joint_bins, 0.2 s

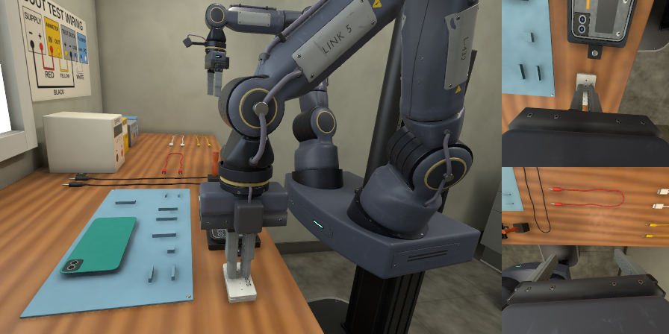R joints -5 -1 -13 91 -20 88 -8, 362 -360 1070, 0 0 -100, 0 -100 0, 110. L joints -13 28 -22 106 -14 47 88, 443 256 843, 0 0 -100, -99 10 0, 8. Torso joints 437. Camera 550 571 1085, -33 -90 -27, -94 32 7

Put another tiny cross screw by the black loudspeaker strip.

128 128 128 128 128 128 128 255 128 129 128 128 128 127 128 21 128
